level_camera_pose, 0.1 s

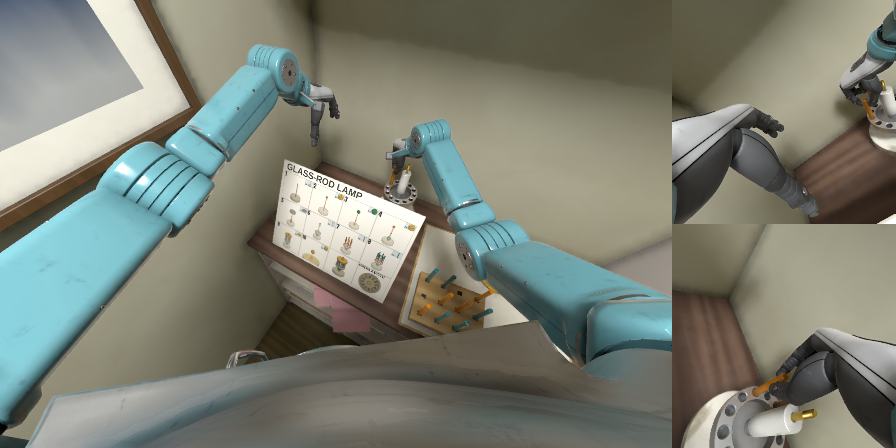R 195 498 571, -1 100 4, -4 -4 100, 3, tips 15 35 125, 16 60 126, 6 45 62. L -29 345 557, 10 99 12, -47 15 -87, 96, tips 15 12 123, 21 -106 124, 4 -106 125. Base. Camera 701, 0 82 57, 100 0 0
R549625393499600504496496600003t500500500i500500500m500500500 L493586389510599512453515413096t500500500i500500500m500500500 B500500500

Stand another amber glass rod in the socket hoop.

R549625393500600504496496600004t500499500i500501500
